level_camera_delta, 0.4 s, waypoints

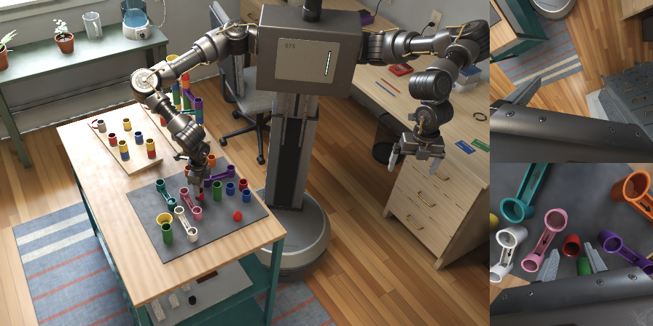R -135 1296 1143, 0 100 0, 21 0 98, 48. L 527 949 933, 0 100 -1, 99 0 -11, 110. Base. Camera 1368, 2 71 70, 100 -3 0

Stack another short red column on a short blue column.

R499530501500500500500 L500500500500500500500 B500500500
